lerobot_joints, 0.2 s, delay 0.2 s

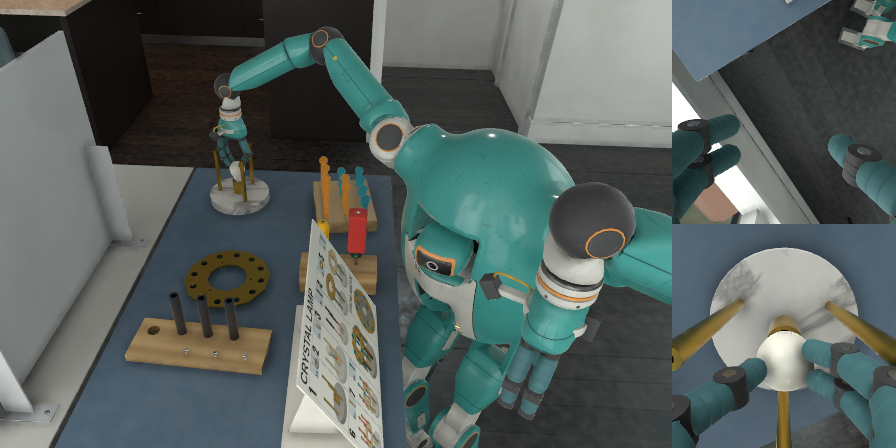R joints 58 125 -89 79 131 -61 27, 209 -731 135, 0 -1 -100, 36 -93 1, 25, tips 0 -20 144, 12 20 147, -12 23 147. L joints 127 92 -76 97 -63 115 -125, 399 357 412, 0 0 -100, -96 -28 -1, 60, tips 0 39 145, 12 -38 146, -12 -38 146. Torso joints 457. Base. Camera 829 515 933, -50 -62 -60, -79 62 2
{"right_j1.pos": 57.6, "right_j2.pos": 124.5, "right_j3.pos": -89.3, "right_j4.pos": 79.2, "right_j5.pos": 131.4, "right_j6.pos": -60.8, "right_j7.pos": 27.0, "right_grip.pos": 20, "right_thumb_x.pos": 0.0, "right_thumb_y.pos": -20.2, "right_thumb_z.pos": 144.0, "right_index_x.pos": 11.5, "right_index_y.pos": 20.1, "right_index_z.pos": 147.1, "right_middle_x.pos": -11.5, "right_middle_y.pos": 23.0, "right_middle_z.pos": 146.6, "left_j1.pos": 126.6, "left_j2.pos": 91.7, "left_j3.pos": -76.1, "left_j4.pos": 96.8, "left_j5.pos": -62.8, "left_j6.pos": 114.6, "left_j7.pos": -124.8, "left_grip.pos": 48, "left_thumb_x.pos": 0.0, "left_thumb_y.pos": 39.3, "left_thumb_z.pos": 145.3, "left_index_x.pos": 11.5, "left_index_y.pos": -37.9, "left_index_z.pos": 146.4, "left_middle_x.pos": -11.5, "left_middle_y.pos": -37.9, "left_middle_z.pos": 146.4, "t1.pos": 456.9, "forward.pos": 0.0, "left.pos": 0.0, "turn_left.pos": 0.0}

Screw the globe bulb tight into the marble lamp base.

{"right_j1.pos": 50.4, "right_j2.pos": 124.0, "right_j3.pos": -85.2, "right_j4.pos": 78.0, "right_j5.pos": 135.6, "right_j6.pos": -60.4, "right_j7.pos": 77.3, "right_grip.pos": 7, "right_thumb_x.pos": 0.0, "right_thumb_y.pos": -18.2, "right_thumb_z.pos": 143.2, "right_index_x.pos": 11.5, "right_index_y.pos": 17.2, "right_index_z.pos": 146.0, "right_middle_x.pos": -11.5, "right_middle_y.pos": 19.4, "right_middle_z.pos": 145.5, "left_j1.pos": 126.6, "left_j2.pos": 91.5, "left_j3.pos": -76.1, "left_j4.pos": 96.6, "left_j5.pos": -62.8, "left_j6.pos": 114.6, "left_j7.pos": -124.8, "left_grip.pos": 48, "left_thumb_x.pos": 0.0, "left_thumb_y.pos": 39.4, "left_thumb_z.pos": 145.4, "left_index_x.pos": 11.5, "left_index_y.pos": -38.3, "left_index_z.pos": 146.2, "left_middle_x.pos": -11.5, "left_middle_y.pos": -38.3, "left_middle_z.pos": 146.2, "t1.pos": 456.7, "forward.pos": -0.1, "left.pos": 0.1, "turn_left.pos": 0.0}
